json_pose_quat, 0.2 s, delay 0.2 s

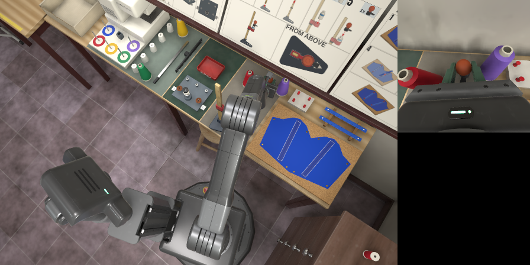R 108 739 62, 12 78 -62, 99 -15 0, 36. Base. Camera 118 81 1255, -20 25 -95, 94 31 -11
{"arm": {"position": [0.108, 0.739, 0.062], "rotation": [0.285, -0.681, -0.587, -0.333], "gripper": 0.036}, "base": [0.000, 0.000, 0.000]}

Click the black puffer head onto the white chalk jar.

{"arm": {"position": [0.090, 0.694, 0.095], "rotation": [0.317, -0.624, -0.656, -0.281], "gripper": 0.024}}
